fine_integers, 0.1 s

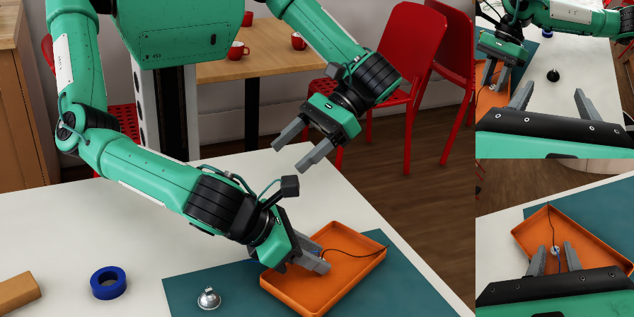R 805 5 873, 18 77 -61, 97 -22 0, 33. L 641 36 969, 5 -82 -56, -100 -6 0, 75. Camera 1302 -341 1415, -79 33 -52, 38 92 0
80550,472,87266,-18902,-15071,-9269,3301,64104,3617,96940,16885,-15965,8961,7472

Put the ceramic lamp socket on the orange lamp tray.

80116,-1629,88435,-18887,-15073,-9283,3301,64077,3580,96955,16889,-15973,8951,7472
